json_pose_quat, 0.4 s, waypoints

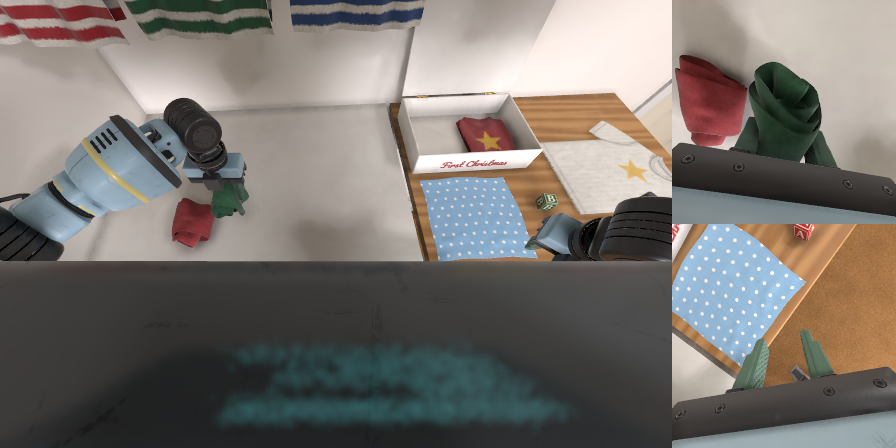R 318 -392 277, 29 -22 -93, -61 -79 0, 40. L 499 259 203, 0 5 -100, 3 -100 -5, 40. Base. Head 0 62. Camera 136 0 728, 47 0 -88, 0 -100 0
{"right": {"position": [0.318, -0.392, 0.277], "rotation": [0.058, 0.929, -0.319, 0.176], "gripper": 0.040}, "left": {"position": [0.499, 0.259, 0.203], "rotation": [0.027, -0.999, -0.016, -0.002], "gripper": 0.040}, "base": [0.000, 0.000, 0.000], "head": [0.000, 1.081]}

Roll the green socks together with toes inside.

{"right": {"position": [0.318, -0.392, 0.278], "rotation": [0.058, 0.929, -0.320, 0.176]}, "left": {"position": [0.476, 0.416, 0.207], "rotation": [0.065, -0.997, -0.030, -0.001]}}
